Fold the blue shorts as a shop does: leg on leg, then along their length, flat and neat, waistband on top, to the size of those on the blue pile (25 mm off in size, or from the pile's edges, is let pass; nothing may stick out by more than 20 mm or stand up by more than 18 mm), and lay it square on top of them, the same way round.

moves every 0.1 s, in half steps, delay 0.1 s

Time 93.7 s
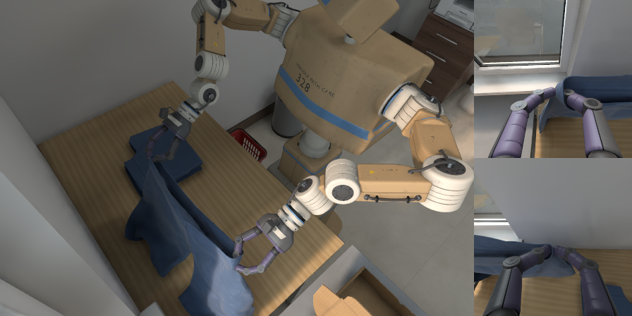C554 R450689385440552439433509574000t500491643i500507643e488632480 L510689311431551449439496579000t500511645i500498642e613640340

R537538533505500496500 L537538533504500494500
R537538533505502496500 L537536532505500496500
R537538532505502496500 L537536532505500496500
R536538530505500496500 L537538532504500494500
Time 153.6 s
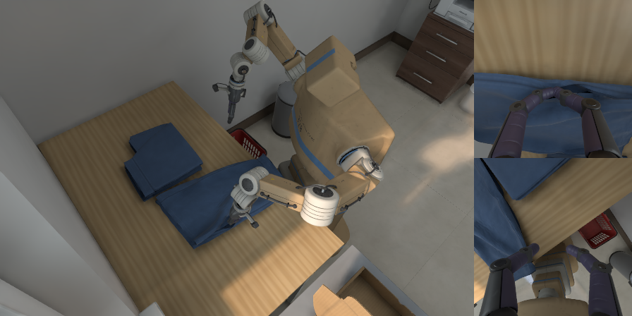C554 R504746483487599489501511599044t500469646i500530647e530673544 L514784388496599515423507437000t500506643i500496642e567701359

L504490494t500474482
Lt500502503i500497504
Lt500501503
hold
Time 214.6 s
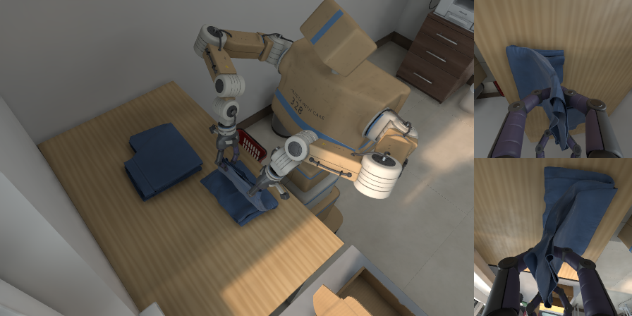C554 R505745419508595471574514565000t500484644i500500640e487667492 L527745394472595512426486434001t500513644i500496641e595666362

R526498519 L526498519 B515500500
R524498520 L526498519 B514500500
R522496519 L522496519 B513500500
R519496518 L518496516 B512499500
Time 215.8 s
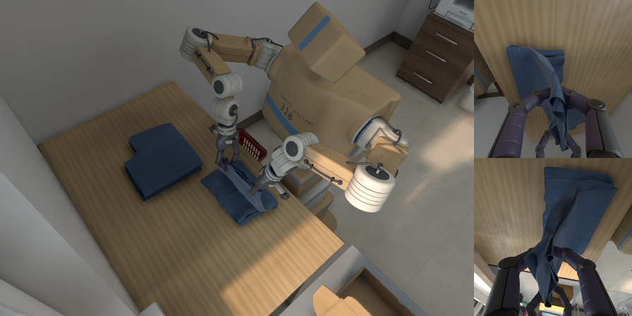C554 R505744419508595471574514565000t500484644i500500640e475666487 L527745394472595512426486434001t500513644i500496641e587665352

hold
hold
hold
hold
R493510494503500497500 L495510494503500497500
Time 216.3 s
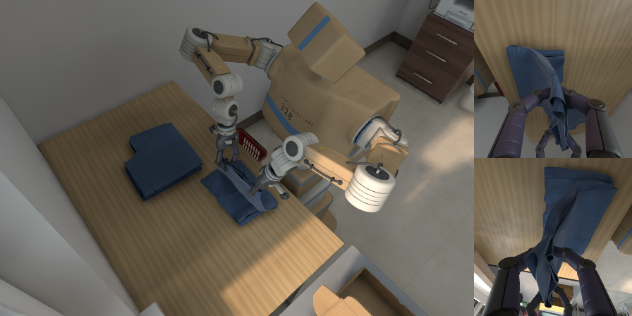C554 R505745419508595471574514565000t500484644i500500640e475666487 L527744394472595512426486434001t500513644i500496641e587665352

R485520487506500493500 L487522486506500493500
R482526484507500492500 L484526483507498492500
R484526483507498492500 L484526483507498492500
R484526485507498490500 L484524485507500492500
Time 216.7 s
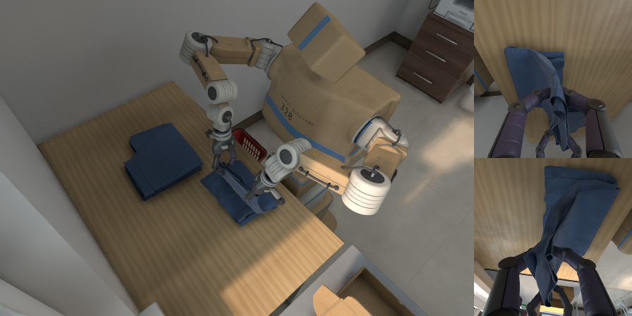C554 R502748417512596474575508566000t500484644i500500640e475669484 L525749391476596515426492434001t500513644i500496641e586669351

R484524483507500490500 L484526485507500492500
R482524484507500492500 L484526485507498492500
R484526485507500492500 L486526484507498492500
R485528487506500493500 L487526486507500492500
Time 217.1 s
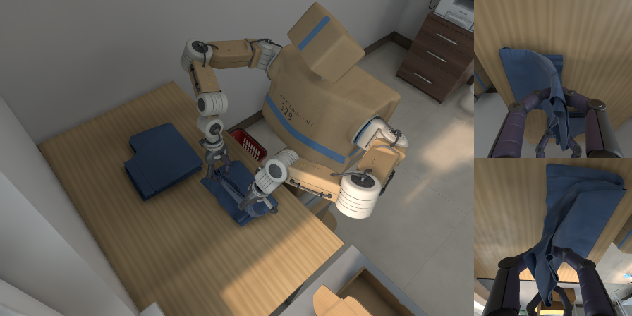C554 R498755413519596480574499567000t500484644i500500640e476674480 L521755388482596521426501433001t500513644i500496641e582674352

R489526490506500493500 L488526488506500493500
R490528492506500493500 L490528489506500493500
R490528489506500493500 L490528489506500495500
R489528490506500495500 L490528489506500495500
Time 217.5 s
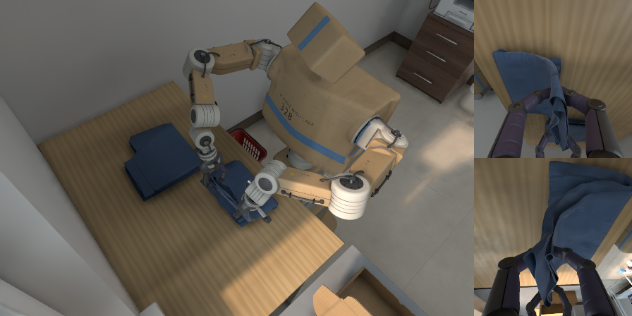C554 R495761410525596485574491567000t500484644i500500640e478679475 L518761385488596526426508433001t500513644i500496641e578678353

R489526490505500496500 L489528490506500493500
R490528492504500494500 L489528490506498493500
R490528492506500493500 L491526491504498494500
R492526493506500495500 L494524492504500494500
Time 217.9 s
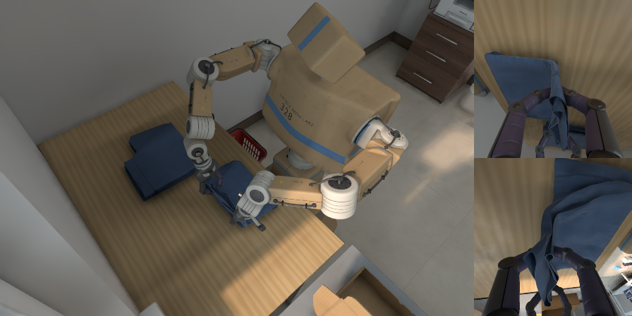C554 R493768408529595489573485567000t500484644i500501640e481683469 L516768382492595531427515434001t500513644i500496641e574683356

R497522495505500496500 L496522495505500496500
R499522498503502497500 L498522496505500496500
R497522499503502497500 L498524496503500497500
R497524499505500496500 L497522497503500497500
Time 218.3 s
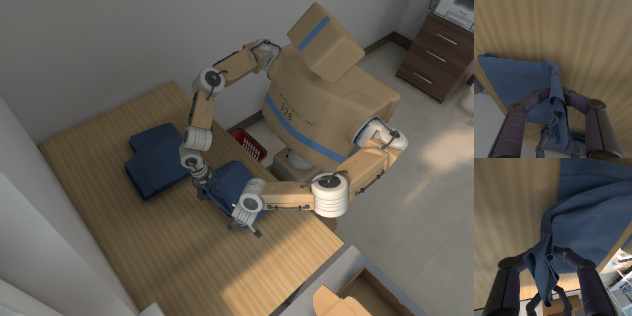C554 R491773406533594493573480566000t500484644i500501640e486688463 L514773381496594534427521434001t500513644i500496641e570687360

R499520498 L499520498503500497500
R500510500502500499500 L502510499
hold
L503498503
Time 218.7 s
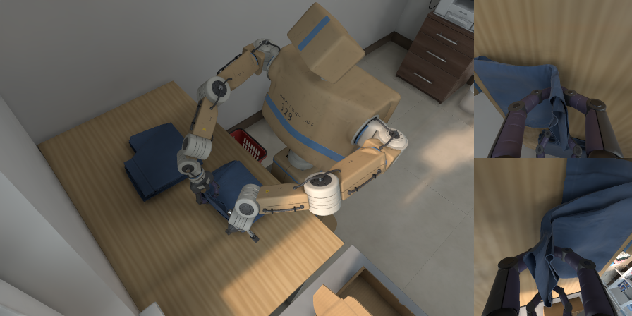C554 R490778405536593495572476565000t500484644i500501640e491693458 L513778380499593536428524435001t500513644i500495641e567691362

hold
hold
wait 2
R503496507
hold
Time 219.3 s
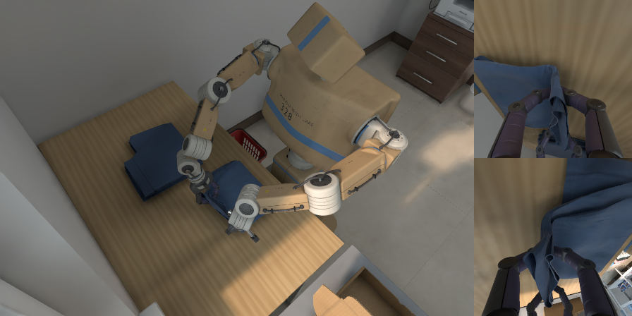C554 R490778405535593495572476565000t500484644i500501640e491693458 L513778380498593536428524435001t500513644i500495641e567691362

hold
hold
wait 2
R500504504496500502500 L500502500499500503500
R498510501495500504500 L497508497495500504500
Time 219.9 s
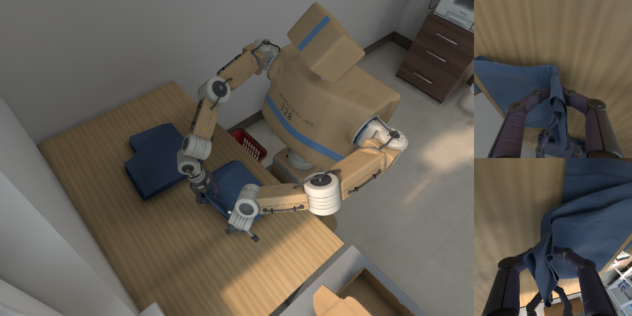C554 R490778405535593495572476565000t500484644i500501640e491693459 L513778380498593536428523435001t500513644i500495641e567691362

R497512499494500507500 L497512497494498505500
R497512499494500507500 L497512497494498507500
R496512500494500505500 L497512497494500507500
R496510500494500505500 L497510497494500507500
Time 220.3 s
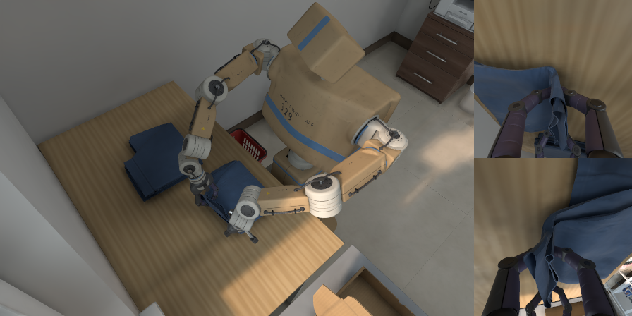C554 R489781404531595491573482566000t500484644i500500640e489694460 L512781379494595532427518434001t500513644i500496641e568692361

R496506502494500507500 L497504497494500507500
R497500499494500507500t500527485i500471480 L499500498496500506500t500474485i500531479
R497496499494500505500t500522489i500477486 L499498498495500504500t500478489i500526485
R497494499495500504500t500520491i500480489 L499496498495500504500t500480490i500523487
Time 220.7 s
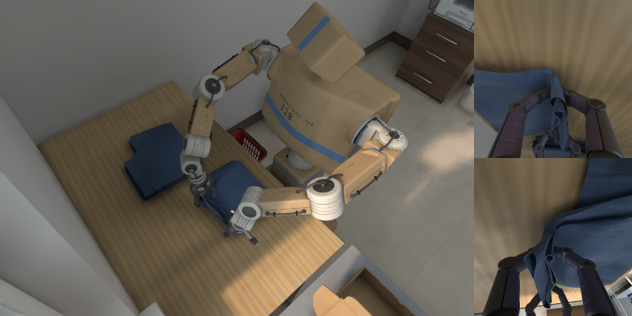C554 R488783403527595487573488567000t500484644i500500640e486694462 L511783378490595529427512433001t500513644i500496641e569693360

R497496499495500504500t500516494i500488494 L497496497495500504500t500485494i500515493
R497496499495500504500t500504499i500506503 L498496496495500504500t500498499i500497501
R498496501495500504500t500496501i500519506 L497496499496500506500t500507502i500485505
R497496499496500506500t500494501i500521506 L497496499496500506500t500508502i500482505
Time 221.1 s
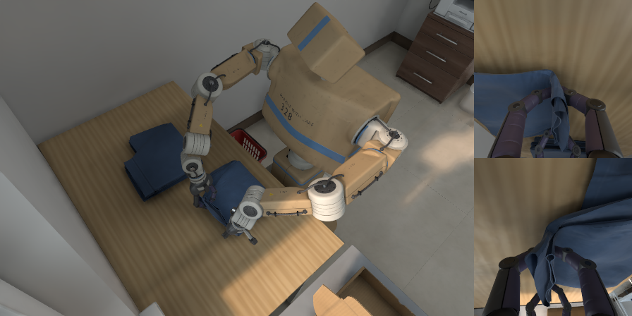C554 R487783402524596484574493567003t500484645i500503642e485694464 L509783377487596525426508433003t500514645i500494642e570692359

R497496499496500506500t500489501i500524504 L497496497495500504500t500513502i500478504
R497496499495500504500t500494501i500511502 L497496497495500504500t500506500i500490501
R497498499495500504500t500493500i500508500 L497496497495500504500t500507500i500492500
R497496499495500504500t500495500i500504500 L497494499496500506500t500504500i500496500
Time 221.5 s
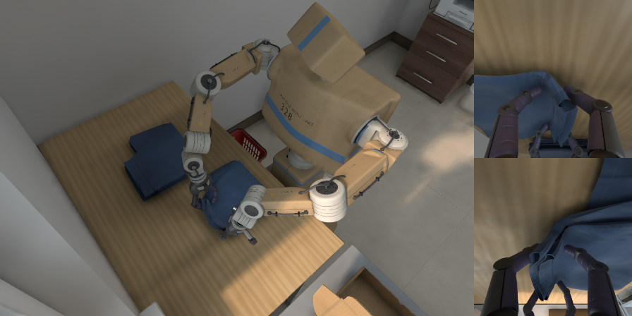C554 R485782401521596481574497567035t500475646i500526647e483693465 L508782376484596522426503433034t500525646i500474647e571692358

R495484498493500508500t500495500i500505500 L497484497493500508500t500505500i500495500
R495472498490500511500t500495500i500505500 L496474495490500511500t500505500i500495500
R494468496490500511500t500496500i500505500 L496468495490500511500t500505500i500495500
R494468496490500511500t500495500i500505500 L496468495490500511500t500505500i500495500
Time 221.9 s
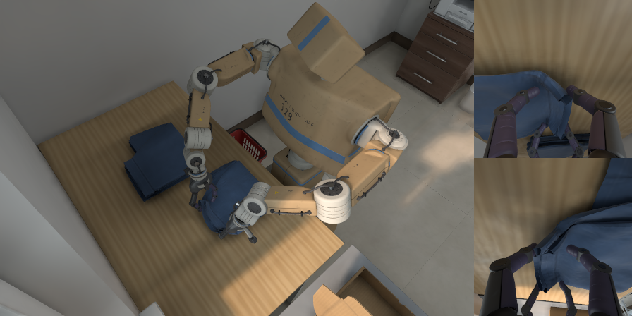C554 R484779400514596475574506567046t500468646i500531647e481691468 L507779374477596517426494433046t500532646i500469647e573690356

R494468496490500511500t500496500i500504500 L493468494490500511500t500504500i500496500
R495466498490500511500t500496500i500504500 L496468495490500511500t500503500i500496500
R502462508t500498500 L507462501t500502500
R510454517 L520454506t500502500
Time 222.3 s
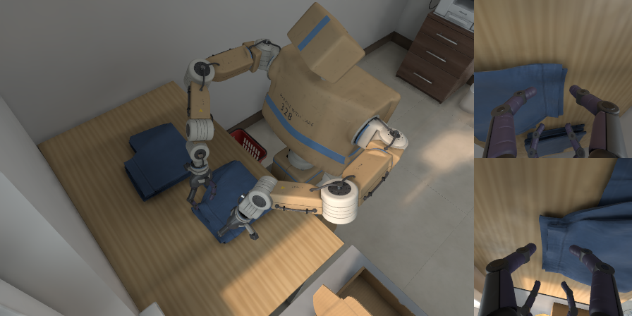C554 R482773399507595469573517566055t500464646i500535647e478687472 L505773373470595510427484434055t500536646i500465647e576686354

R514452525t500499500 L527450510e520464491
R516452526500500500500i500501500 L527452510500500500500i500499500
R514450526t500499500 L528450509
R514452525t500499500i500501500 L528452509t500501500i500498500
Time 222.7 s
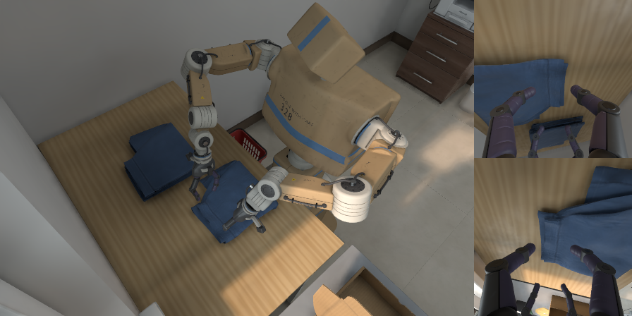C554 R485763404506595468573517566058t500463646i500537647e475680478 L510763375469595510427483434057t500538646i500463647e580679352

R514452525i500501500 L527452510
R515454522 L526454508i500499500
R509470515 L517470508
L508488503
